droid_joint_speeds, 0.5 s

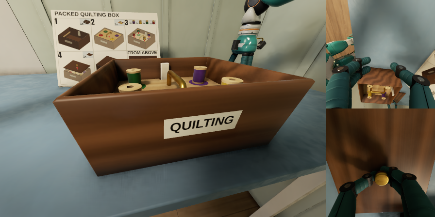R joints 78 97 -69 88 -80 74 25, 474 -514 31, -1 0 -100, -97 25 1, 5, tips 0 -14 144, 12 8 145, -12 9 146. L joints 85 72 -33 115 -73 100 56, 434 186 190, -5 -26 -97, 99 -16 0, 44, tips 0 31 146, 12 -30 147, -12 -30 147. Torso joints 407. Base. Head -25 32. Camera 180 -39 158, 77 -37 -52, -43 -90 0

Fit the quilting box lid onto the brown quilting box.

[0.26, 0.10, 0.22, 0.01, 0.06, 0.48, 0.03, 1.00, 0.000, 0.000, 0.000, 0.000, 0.000, 0.000, 0.000, 0.000, 0.000, 0.00, 0.00, 0.00, 0.00, 0.00, 0.00, 0.00, 0.65, 0.000, 0.000, 0.000, 0.000, 0.000, 0.000, 0.000, 0.000, 0.000, 0.000, 0.000, 0.000, 0.000, 0.00, 0.00]
